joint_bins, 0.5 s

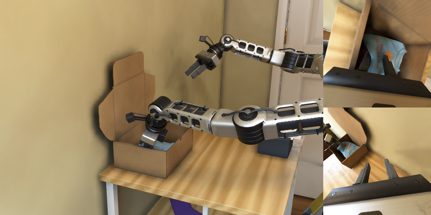R joints 63 62 -45 74 -75 60 -39, 603 -369 227, 64 52 -57, 63 -78 0, 41. L joints 74 6 -64 33 75 -62 17, 680 55 68, 34 -38 -86, -12 -92 36, 34. Torso joints 358. Base. Camera 337 1217 652, 23 -91 -34, -97 -24 0

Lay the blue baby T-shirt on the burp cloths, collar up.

128 128 128 128 128 128 128 96 135 139 126 149 130 116 141 79 128 128 128 128
